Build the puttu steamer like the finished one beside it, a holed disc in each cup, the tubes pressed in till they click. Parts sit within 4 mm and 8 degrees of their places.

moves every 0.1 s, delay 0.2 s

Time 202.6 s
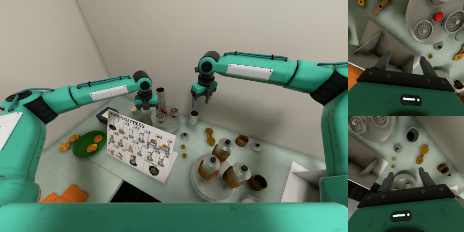C547 R532605365500600500590500544071e612547319 L462625366500600500600500507083e382569319 E500547

hold
hold
B500499498
B501495491
L501499499 B503488480
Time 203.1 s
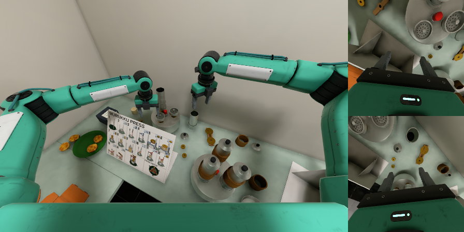C547 R532605365500600500590500544071e613546319 L462625366500600500600500507083e382569319 E500547

B504482469
R505500500500500501500 B505476459
R504500499 B506471450
B507467443
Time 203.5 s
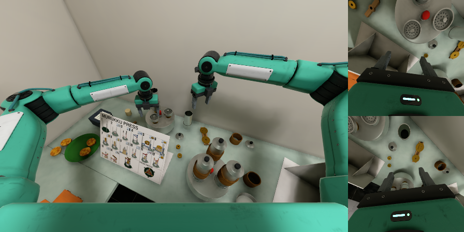C547 R532605365501600500590499544071e614547319 L463625366500600500600500507083e383569320 E500547

B507463436
B508460431
B508457426
L502499499 B508455423
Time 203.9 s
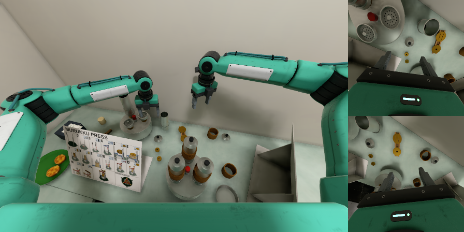C547 R532605365500600500590500544071e613547319 L462625366500600500600500507083e382569319 E500547

B508455422
B508455423
B507456425
B507459428
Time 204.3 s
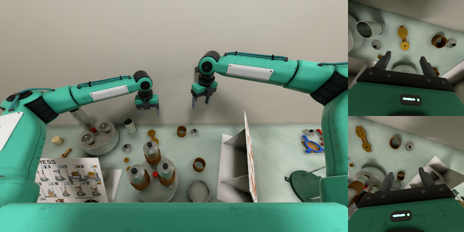C547 R532605365500600500590500544071e613546318 L462625365500600500600500507083e382569319 E500547

B507462433
B507465439
B506469446
B505474455
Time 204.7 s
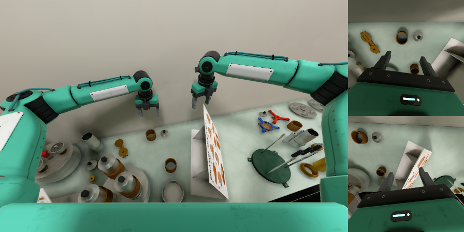C547 R531605365500600500590500544071e612547319 L462625365499600500600501507083e381569319 E500547

B504480465
B504485474
B502491484
hold
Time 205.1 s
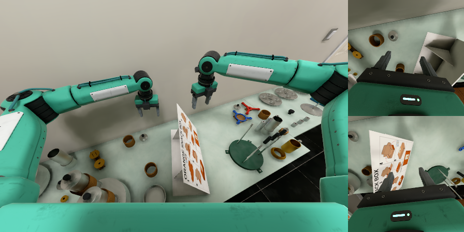C547 R531605365500600500590500544071e613547318 L462625366499600500600501507083e382569320 E500547

hold
hold
hold
hold
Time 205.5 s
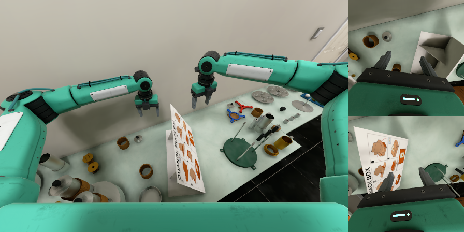C547 R531605365500600500590500544071e612547319 L462625366499600500600501507083e381569319 E500547

hold
hold
hold
R506500500 L499500496
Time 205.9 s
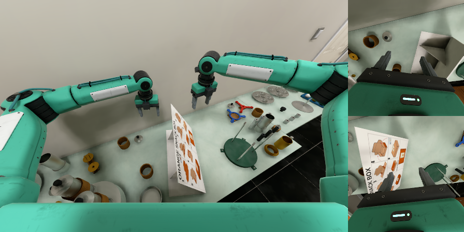C547 R531605365500600500590500544071e612547319 L462625366499600500600501507083e382569319 E500547

R515503501500501500500 L499502492
R529506502500503500500 L500506486
R540508504500504500500 L500508481
R547510505500504500500e526507481 L499511474
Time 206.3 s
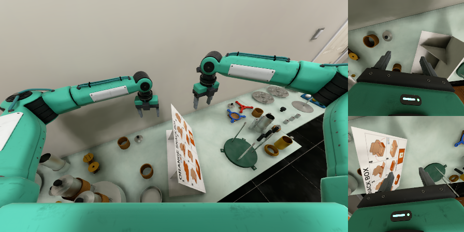C547 R535606366500600500590500544071e615547318 L462626364500600500600500507083e381569319 E500547

R550511506500504500500e525506480 L498514469
R550510506500504500500e523506480 L497515467
R550511506500505500500 L497514467
R551511507501505500500 L497515467
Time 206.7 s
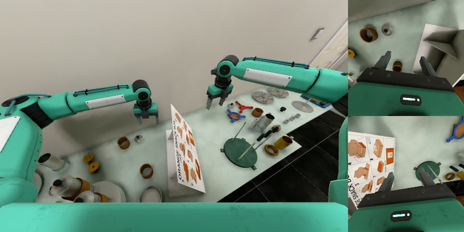C547 R554610369500600500592500538071e626550309 L462631354499600500600501507083e377572316 E500547

R551511507501504499500 L497515467
R550510506500504499500 L498515466e491507492
R550511506500505500500 L497516467e492508492
R550511506500505500500 L498516467e493508493
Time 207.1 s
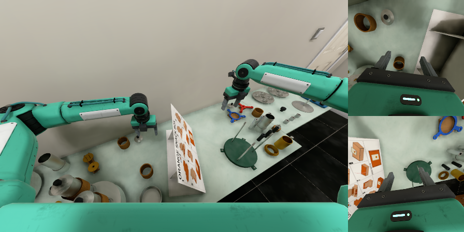C547 R580616373500600500595500531071e638555297 L460639338499600501600501507083e371577311 E500547

R551511506500504499500 L497516467
R551510507500504499500 L497516468
R550510507501505500500e505502493 L498518467
R550510506501505500500 L498519468500500499500
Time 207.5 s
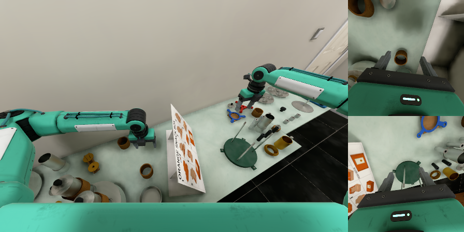C547 R600621375500600500597500525071e642557292 L460645325499600501600501507083e369580308 E500547

R550510506500504499500 L497520470
R550510506500504499500 L497521475
R549511507501504500500 L498522480
R549513507501505500500 L499522488
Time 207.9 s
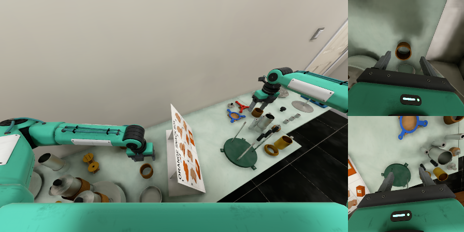C547 R623626379500600500598500518071e644558289 L459654312500600501600500507083e367586305 E500547

R548515506500505499500e494505509 L499520495
R544518506500504499500 L499515498
R537519505501503499500 L499509499
R522518503501502499500
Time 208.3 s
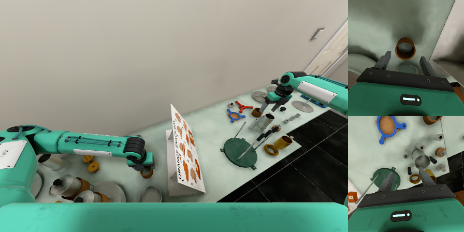C547 R645632382499600500599501511071e643562290 L458664306500600501600500507083e367592302 E500547

R508514500500502499500
R501507499 L499500499
hold
hold
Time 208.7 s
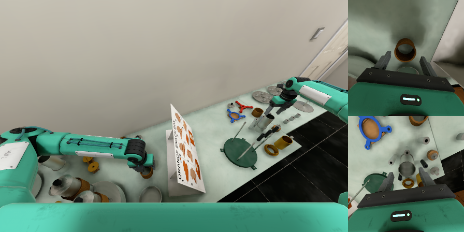C547 R657641383500600500600500507071e641566293 L458666306500600500600500507083e367594302 E500547

hold
hold
R500504498 L498504500e501498501
R500510498 L497510501
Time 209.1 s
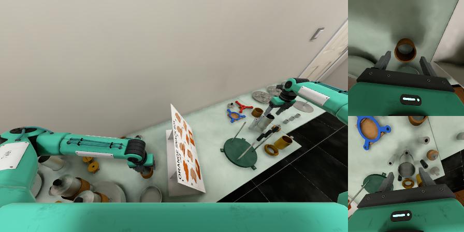C547 R657641384500600500600500507071e641566293 L458666306500600500600500507083e367594302 E500547

R500519498 L497518500
R500524499 L498523499
R500520499 L499519500
R499513499 L500512500
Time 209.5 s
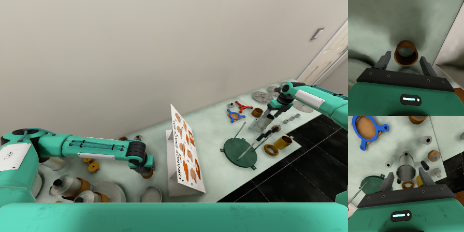C547 R657648383500600500600500507071e640569294 L458673307500600500600500507083e368595301 E500547

R499506498 L499506499
L499502498
hold
hold
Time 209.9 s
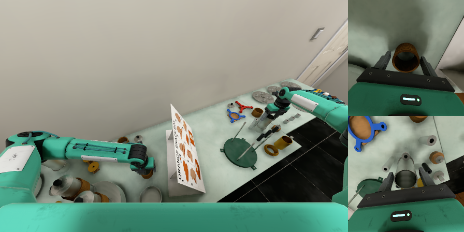C547 R658654383500600500600500507071e639572295 L457678307500600500600500507083e368598300 E500547

hold
hold
hold
R499497499
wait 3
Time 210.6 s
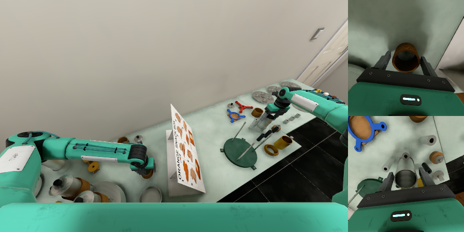C547 R658654383500600500600500507071e639572295 L458678307500600500600500507083e368598300 E500547

L499499499500500500479
hold
hold
hold
hold
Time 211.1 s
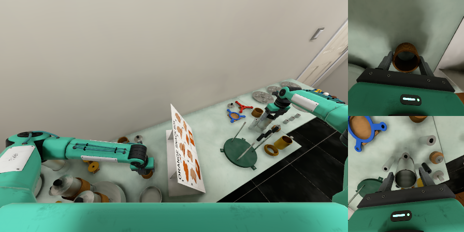C547 R658654383500600500600500507071e639572295 L458678307500600500600500507067e368598300 E500547

L499500499500500500503
hold
hold
hold
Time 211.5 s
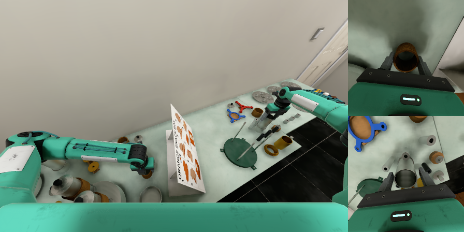C547 R658654383500600500600500507071e639572295 L457678307500600500600500507066e368598300 E500547

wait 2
R499498499500500500460
R499498499500500500460
R498498499500500500460
R498498499501500500490
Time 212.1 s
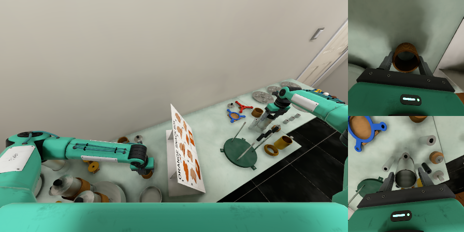C547 R658654383500600500600500507056e639572295 L457678307500600500600500507067e368598300 E500547

R499495499501500500490 L499496499
R499489499500500500490 L499489499
R499477499 L499477500
R499463499e503483498 L499464499e496481506
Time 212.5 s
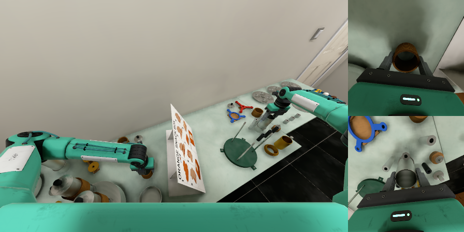C547 R657653383500600500600500507055e639572295 L457677307500600500600500507067e368598300 E500547

R499452498e504479497 L499456499e496476508
R499447498e504480496 L499454499500502500500
R495448498e504483497 L499461501500507500500
R490451497500501500500e502482497 L498471504500513500500
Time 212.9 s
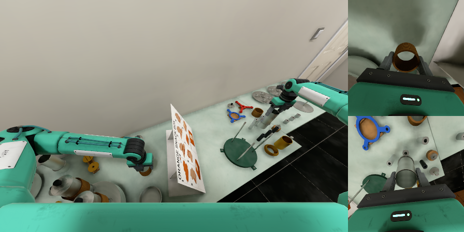C547 R658639383500600500600500507055e641565293 L457663307500600500600500507067e366591302 E500547

R480456495500502500500 L498478508500517500500
R467462493500502500500 L497481510500518500500
R459468491500502500500 L497481512500518500500
R455471490500503500500 L498482513500518500500
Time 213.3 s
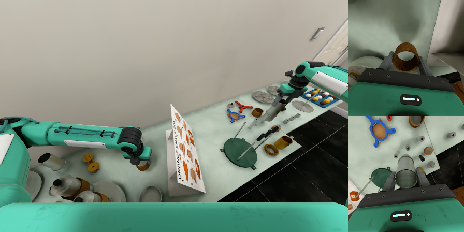C547 R651616382501600500600499505055e644555288 L457647310500600500599500486067e365580304 E500547

R453473489500503501500e501490497 L498482513500518500500
R453475489500502501500e499491501 L497483514500518500500
R453476489500502500500e497491504 L497483514500518500500
R452477490500503500500e495492507 L497483514500518500500
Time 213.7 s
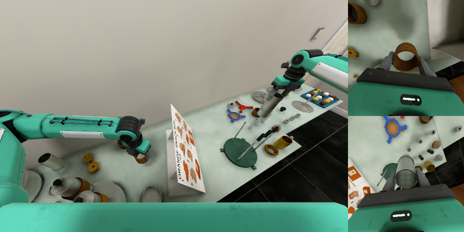C547 R634606378500600500600500502055e646553285 L457641315500600500592500462067e365576305 E500547

R452476490e494491508 L497483515500518500500
R452476489499502501500e492490511 L497484515500518500500
R452476489500503501500e491489512 L498484515501518500500
R452476490500503500500 L498484515501519500500
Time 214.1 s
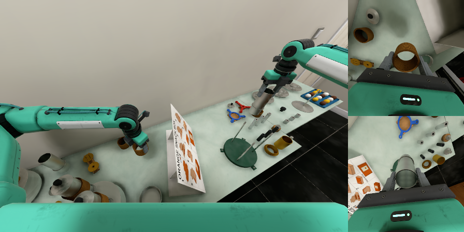C547 R614596374501600501600499498055e645549286 L456633322500600500578500438067e365570306 E500547

R453476490500502500500 L497484516500518500500
R453476490500502500500 L497484515500518500500
R455477490500503500500 L497484515500518500500
R458478490e484485516 L498485514500517500500
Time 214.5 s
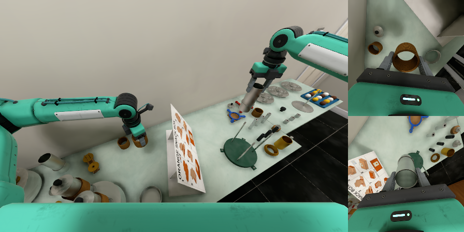C547 R591584370500600500600500494055e640543293 L455625330500600500555500416067e365565307 E500547

R465482491500502501500 L498488511500513500500
R477487493 L498492507501509500500
R488493496 L499495503501505500500
hold
